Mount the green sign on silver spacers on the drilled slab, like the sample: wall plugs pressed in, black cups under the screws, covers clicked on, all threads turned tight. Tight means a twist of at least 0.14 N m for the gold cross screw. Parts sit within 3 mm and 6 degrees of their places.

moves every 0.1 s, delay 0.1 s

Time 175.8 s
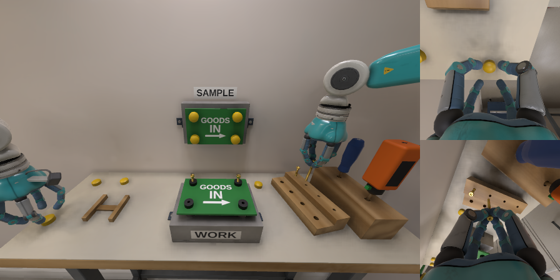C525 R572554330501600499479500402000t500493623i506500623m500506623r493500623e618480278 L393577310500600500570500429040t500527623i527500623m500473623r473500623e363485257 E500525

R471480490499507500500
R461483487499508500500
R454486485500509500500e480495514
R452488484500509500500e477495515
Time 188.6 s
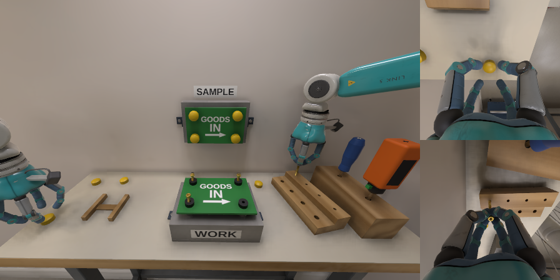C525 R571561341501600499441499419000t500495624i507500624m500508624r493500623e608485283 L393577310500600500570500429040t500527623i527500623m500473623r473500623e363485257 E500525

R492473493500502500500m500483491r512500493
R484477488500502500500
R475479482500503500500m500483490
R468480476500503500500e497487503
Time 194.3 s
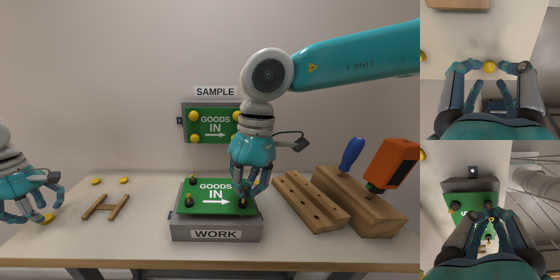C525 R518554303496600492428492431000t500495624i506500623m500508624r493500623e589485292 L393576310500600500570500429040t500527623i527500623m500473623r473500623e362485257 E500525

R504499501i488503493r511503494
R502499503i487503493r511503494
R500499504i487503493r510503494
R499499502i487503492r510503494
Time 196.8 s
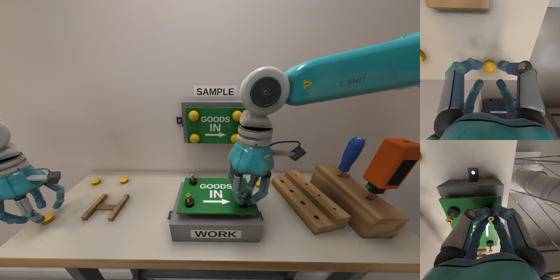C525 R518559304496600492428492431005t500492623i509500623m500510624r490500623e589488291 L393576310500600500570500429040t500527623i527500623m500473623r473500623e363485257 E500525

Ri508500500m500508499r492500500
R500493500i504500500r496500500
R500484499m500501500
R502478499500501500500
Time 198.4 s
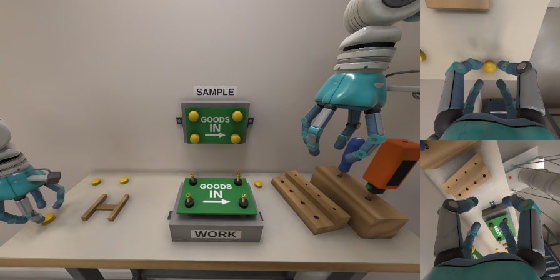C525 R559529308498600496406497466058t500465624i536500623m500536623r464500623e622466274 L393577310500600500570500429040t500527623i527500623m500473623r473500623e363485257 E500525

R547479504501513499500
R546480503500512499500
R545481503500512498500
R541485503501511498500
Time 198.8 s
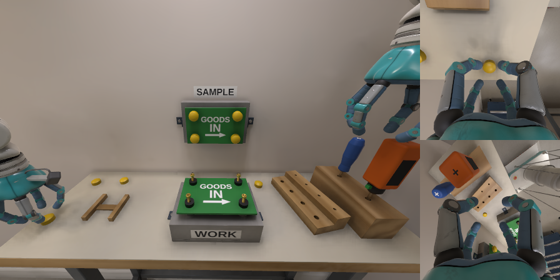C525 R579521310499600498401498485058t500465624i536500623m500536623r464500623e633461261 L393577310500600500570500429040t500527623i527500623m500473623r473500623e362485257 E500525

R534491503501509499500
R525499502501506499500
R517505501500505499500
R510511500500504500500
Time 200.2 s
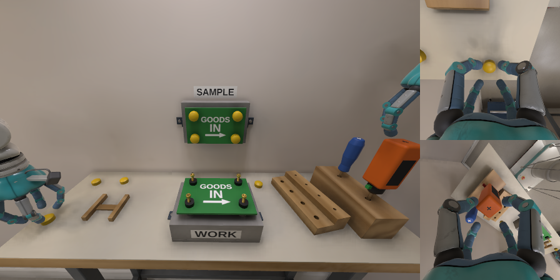C525 R597524311501600498400501502058t500465624i536500623m500536623r464500623e637459253 L393577310500600500570500429040t500527623i527500623m500473623r473500623e363485257 E500525

R501516499
R501525499500499501500
R501531499
R500532499
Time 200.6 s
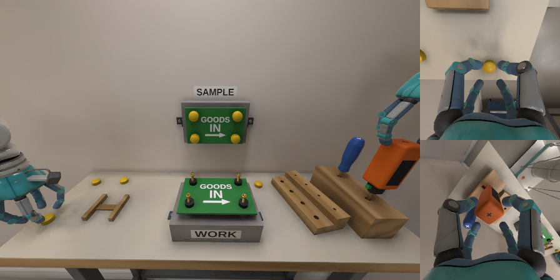C525 R597531311500600498400500502058t500465624i536500623m500536623r464500623e638462253 L393577310500600500570500429040t500527623i527500623m500473623r473500623e363485257 E500525

R500529500t500505500i496500500m500495500r504500500
R500521500500500500500t500506500i495500500r505500500
R500512499t500506500i495500500m500495500
R500505498t500506500i495500500m500495500r505500500
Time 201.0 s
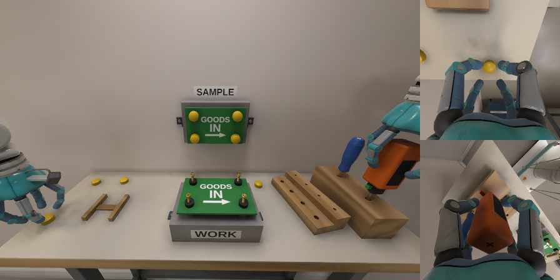C525 R597543311500600498400500501051t500468624i533500623m500533623r467500623e637468255 L393577310500600500570500429040t500527623i527500623m500473623r473500623e363485257 E500525

Rt500506500i495500500m500495500r504500500
Rt500506500i495500500m500495500r504500500
R500498500t500506500i495500500m500495500r504500500
Rt500501499i495500500m500500499r504500500
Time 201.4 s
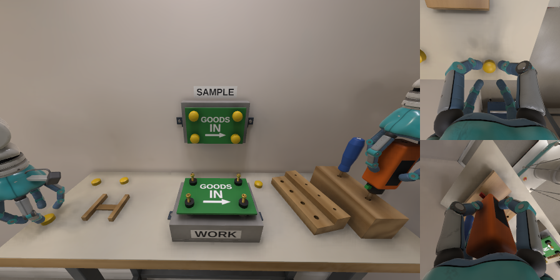C525 R597545311500600498400500501040t500475624i528500623m500528624r472500623e637469255 L393577310500600500570500429040t500527623i527500623m500473623r473500623e363485257 E500525

Ri497500500m500500499r505500500
Rt500519491i477500489m500475488r522500490
R500497499t500533480i459500471m500456470r540500472
R500490499t500541467i451500450m500449451r548500452
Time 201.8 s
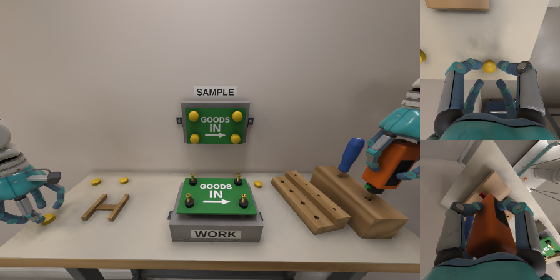C525 R597545311500600498400500501037t500477623i525500623m500527623r475500623e637469255 L393577310500600500570500429040t500527623i527500623m500473623r473500623e363485257 E500525

R500479499i452500452m500450452
R500465499r547500454
R499456499i453500453r547500455
R498458499500498500500t500538469
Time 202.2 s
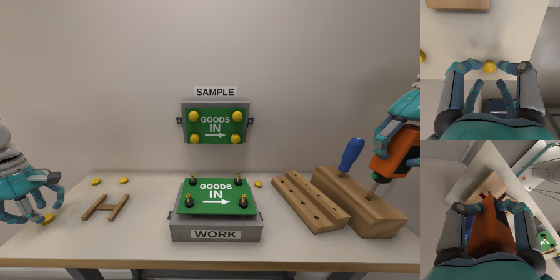C525 R598535311500600498400500501035t500478622i524500622m500526622r476500622e638465254 L393577310500600500570500429040t500527623i527500623m500473623r473500623e362485257 E500525

R495465499500495500500
R488472498500492500500
R479477497500490500500
R466481496500487500500e490493515
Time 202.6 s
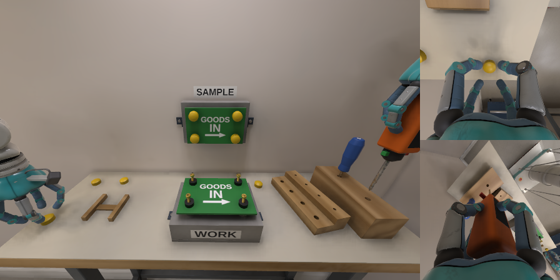C525 R594521311500600498400500493035t500478622i524500622m500526622r476500622e637460253 L393577310500600500570500429040t500527623i527500623m500473623r473500623e362485257 E500525

R455484495500484500500
R449486494500483500500
R447488494500482500500
R447488494500481501500
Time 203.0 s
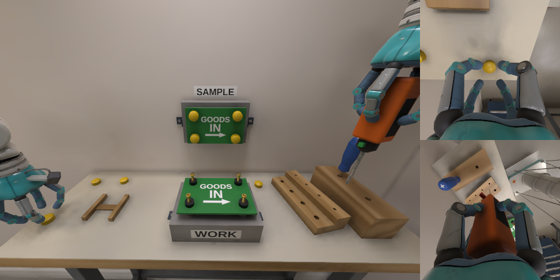C525 R574515309500600498405500469035t500478622i524500622m500526622r476500622e631458262 L393577310500600500570500429040t500527623i527500623m500473623r473500623e363485257 E500525

R447488494500481501500
R447488493500482500500
R447488493500482500500
R447488494501482500500e460494527
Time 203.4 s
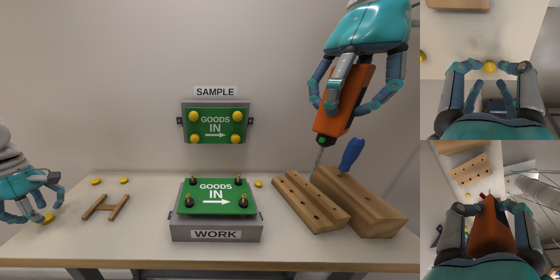C525 R551511307501600498418499443035t500478622i524500622m500526622r476500622e618458276 L393577310500600500570500429040t500527623i527500623m500473623r473500623e362485257 E500525

R448489494501482500500e459494524
R450491494500483500500e458496521
R453494495500484501500e459500518
R464500496500487501500e469501512
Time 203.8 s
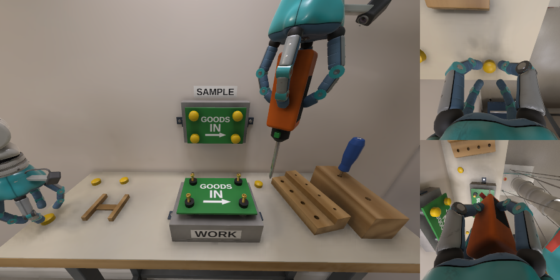C525 R528507305501600499436500423035t500478622i524500622m500526622r476500622e600456287 L393577310500600500570500429040t500527623i527500623m500473623r473500623e363485257 E500525

R476506496500491500500
R487511497500493500500
R493513498501494501500
R498511499
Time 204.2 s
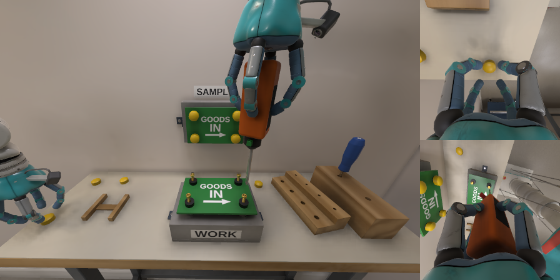C525 R518511304501600499447499415035t500478622i524500622m500526622r476500622e589458291 L393577310500600500570500429040t500527623i527500623m500473623r473500623e363485257 E500525

R500505499
R500501499
hold
Ri453500451m500450453
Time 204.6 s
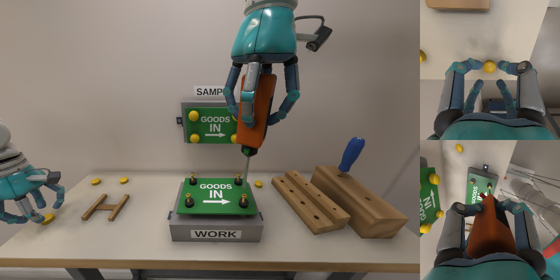C525 R518515304500600499448499414035t500478622i524500622m500526622r476500622e589460292 L393577310500600500570500429040t500527623i527500623m500473623r473500623e362485257 E500525

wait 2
R502501500499500499500
R503505501
R502507500
R502506500
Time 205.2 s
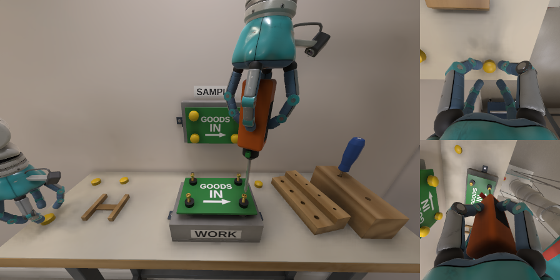C525 R519517305501600498448499414035t500478622i524500622m500526622r476500622e589461292 L393577310500600500570500429040t500527623i527500623m500473623r473500623e363485257 E500525

R501505499
R500504499
R500505499
R501506499
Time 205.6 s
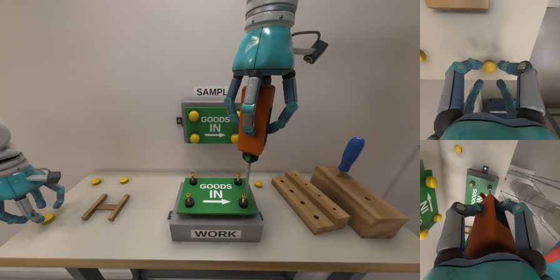C525 R519518305501600499448499414035t500478622i523500622m500526622r476500622e590462292 L393577311500600500570500429040t500527623i527500623m500473623r473500623e363485257 E500525

R501507499t500538470i453501452r547501454
hold
R501507499
hold
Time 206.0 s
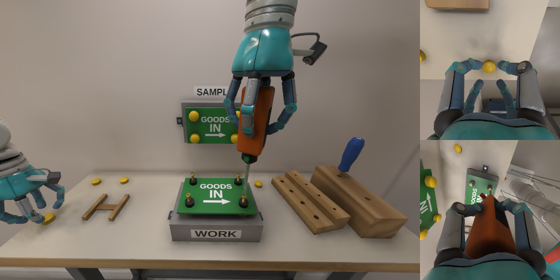C525 R519519305501600499448499414035t500478622i523500622m500526622r476500622e590462292 L393577311500600500570500429040t500527623i527500623m500473623r473500623e363485257 E500525

R502508499
hold
R501508498
R501508499
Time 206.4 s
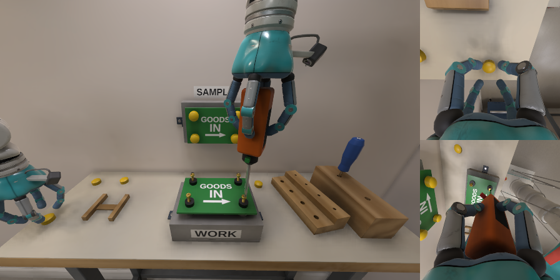C525 R519519305501600499448499414035t500478622i523500622m500526622r476500622e590463292 L393577311500600500570500429040t500527623i527500623m500473623r473500623e363485257 E500525

R502508500i453501453m500450455r547501455
R502508499
hold
R501508499
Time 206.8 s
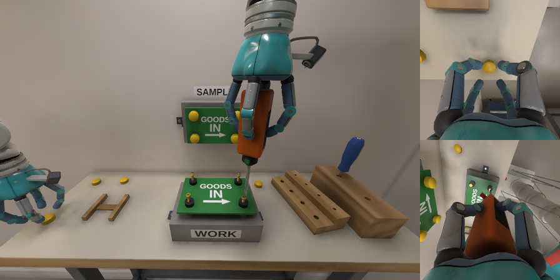C525 R519520305501600499448499414035t500478622i523500622m500526622r476500622e590463292 L393577311500600500570500429040t500527623i527500623m500473623r473500623e362485257 E500525

hold
R502508499
R501508498
R501508498
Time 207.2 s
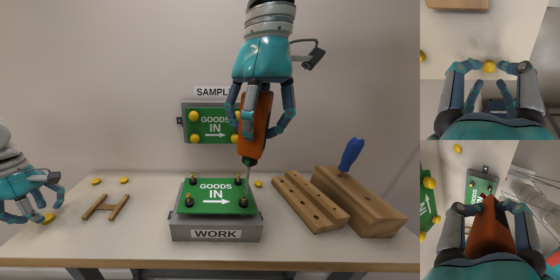C525 R519521305501600499448499414035t500478622i523500622m500526622r476500622e590463292 L393576311500600500570500429040t500527623i527500623m500473623r473500623e362485257 E500525

hold
R502508499
hold
R501508499
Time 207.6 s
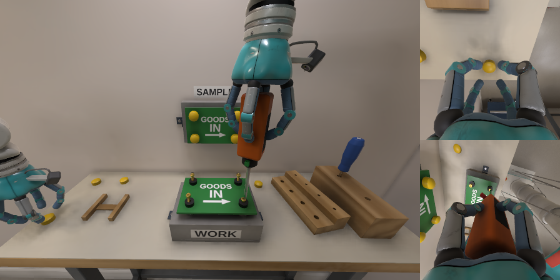C525 R519521305501600499448499414035t500478622i523500622m500526622r476500622e590464292 L393576311500600500570500429040t500527623i527500623m500473623r473500623e362485257 E500525

hold
R502508499
R501508498
Ri453501452r547501454
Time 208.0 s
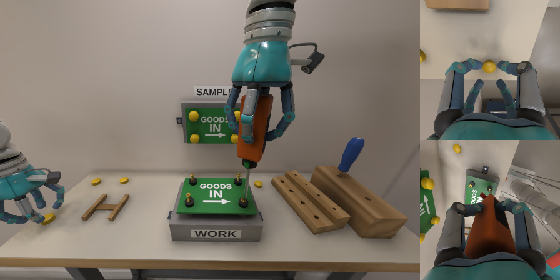C525 R519522305501600499448499414035t500478622i523500622m500526622r476500622e590464292 L393576311500600500570500429040t500527623i527500623m500473623r473500623e362485257 E500525

R501508499
R502508499
hold
hold
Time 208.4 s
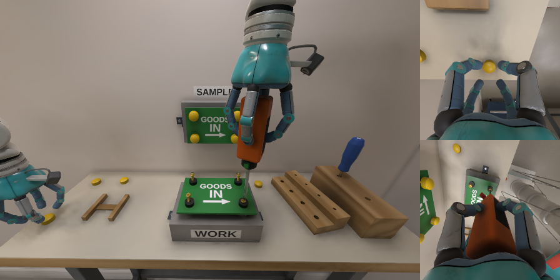C525 R519523305501600499448499414035t500478622i523500622m500526622r476500622e590464293 L393576311500600500570500429040t500527623i527500623m500473623r473500623e362485257 E500525

Rt500538468i453500454m500451453r547500455
hold
hold
hold
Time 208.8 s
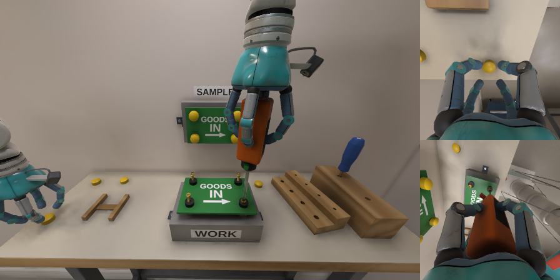C525 R519523305501600499448499414035t500478622i523500622m500526622r476500622e590465292 L393576311500600500570500429040t500527623i527500623m500473623r473500623e363485257 E500525

hold
hold
hold
hold
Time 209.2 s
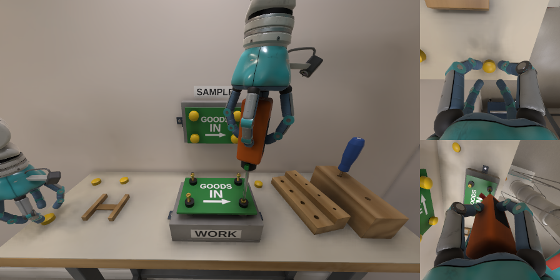C525 R519523305501600499450499414035t500478622i523500622m500526622r476500622e590465292 L393576311500600500570500429040t500527623i527500623m500473623r473500623e363485257 E500525

hold
hold
R501502499499500499500
R501499499499498499500
R501498499500497500500
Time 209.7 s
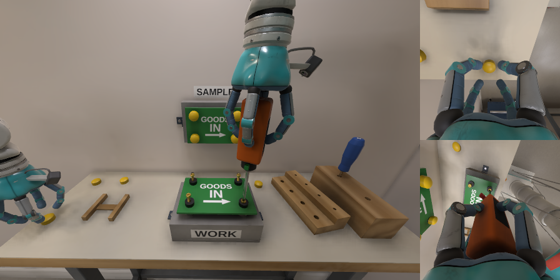C525 R519523305501600498451499413035t500478622i523500622m500526622r476500622e590465292 L393577311500600500570500429040t500527623i527500623m500473623r473500623e363485257 E500525

R501497499500497500500
R501495499
R500493499
R499488499
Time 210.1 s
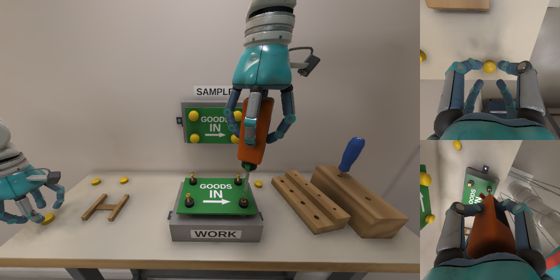C525 R519523305501600498455498411035t500478622i524500622m500526622r476500622e590465292 L393576310500600500570500429040t500527623i527500623m500473623r473500623e362485257 E500525

R498483499
R494481499
R489481499
R480482498
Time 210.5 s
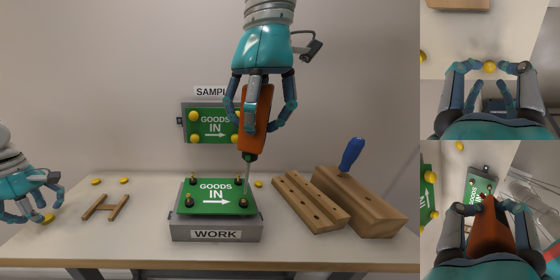C525 R518517305501600498455499411035t500478622i524500622m500526622r476500622e588462292 L393576310500600500570500429040t500527623i527500623m500473623r473500623e362485257 E500525

R471483499
R461485499
R456487499
R459491499
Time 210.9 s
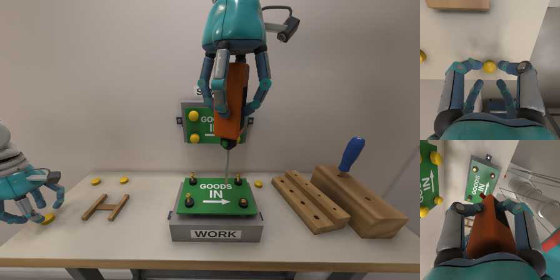C525 R508511305501600498455498411035t500478622i524500622m500526622r476500622e576458294 L393576310500600500570500429040t500527623i527500623m500473623r473500623e362485257 E500525

R467496499
R477501499
R485505499
R491509499
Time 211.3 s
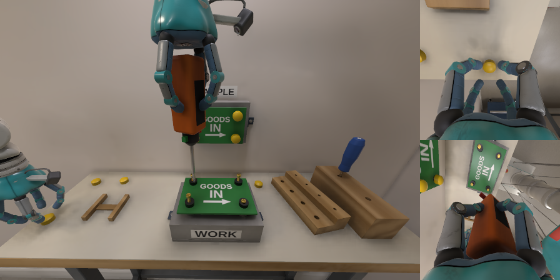C525 R491509305502600497455498411035t500478622i524500622m500526622r476500622e562457294 L393577310500600500570500429040t500527623i527500623m500473623r473500623e363485257 E500525

R496511499
R499508499
R500503498
R500500498501499500500
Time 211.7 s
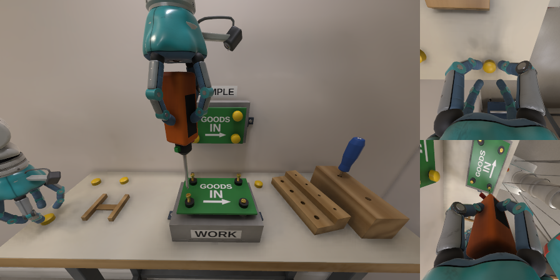C525 R488514305501600498455498411035t500478622i524500622m500526622r476500622e559460294 L393577310500600500570500429040t500527623i527500623m500473623r473500623e363485257 E500525

Rt500538470i453500453
R501498499500500500500
hold
hold
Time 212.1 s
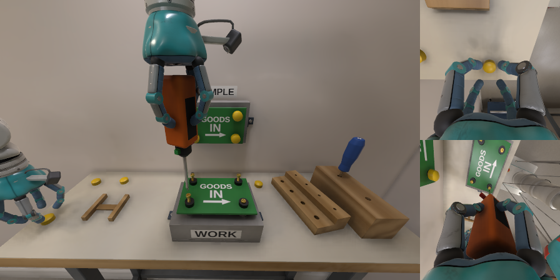C525 R488515305501600498455499411035t500478622i523500622m500526622r476500622e559460294 L393577310500600500570500429040t500527623i527500623m500473623r473500623e363485257 E500525

hold
R500501499
R501504500
R501506500
R501506499500500501500
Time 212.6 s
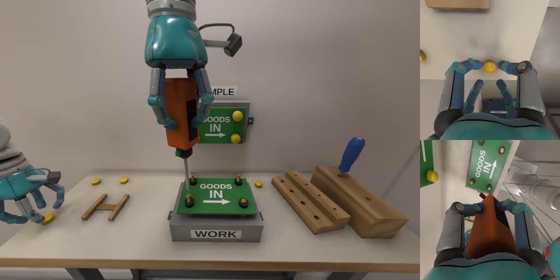C525 R489516305501600498455499411035t500478622i523500622m500526622r476500622e559461294 L393577310500600500570500429040t500527623i527500623m500473623r473500623e363485257 E500525

R501505499
R501504499
R500503499
R500504499
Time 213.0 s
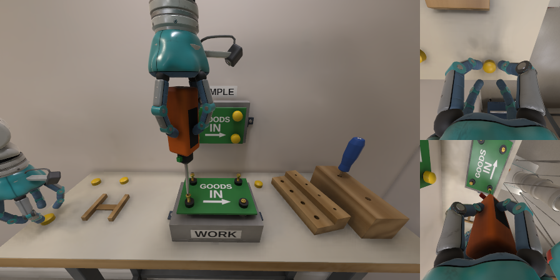C525 R489519305500600498455498411035t500478622i523500622m500526622r476500622e560463295 L393577310500600500570500429040t500527623i527500623m500473623r473500623e362485257 E500525

hold
R501505499
hold
R500506499
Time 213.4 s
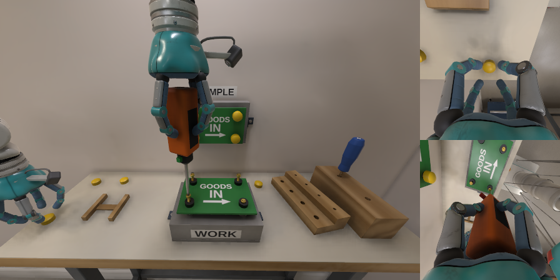C525 R489519306500600498455498411035t500478622i523500622m500526622r476500622e560463295 L393577311500600500570500429040t500527623i527500623m500473623r473500623e363485257 E500525

R500506499
R501506499
R501506499
R501506499
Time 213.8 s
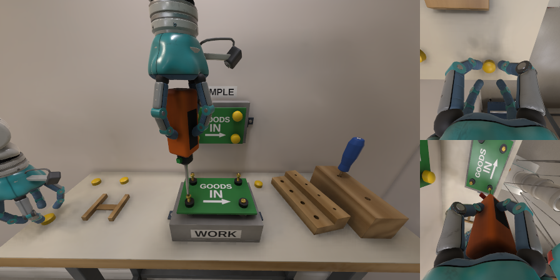C525 R489520306500600498455499411035t500478622i523500622m500526622r476500622e560463295 L393577311500600500570500429040t500527623i527500623m500473623r473500623e363485257 E500525

R501507499
hold
R501507499
L500499500
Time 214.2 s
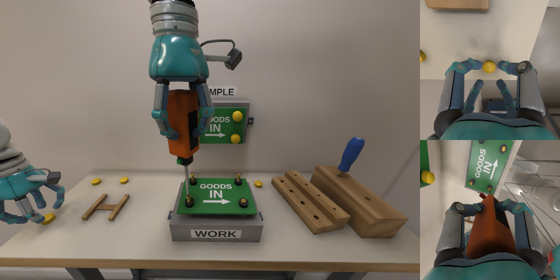C525 R489520306500600498455499411035t500478622i523500622m500526622r476500622e560463295 L393577311500600500570500429040t500527623i527500623m500473623r473500623e363485257 E500525

R500507499
R500507499
R501507499
R501507499
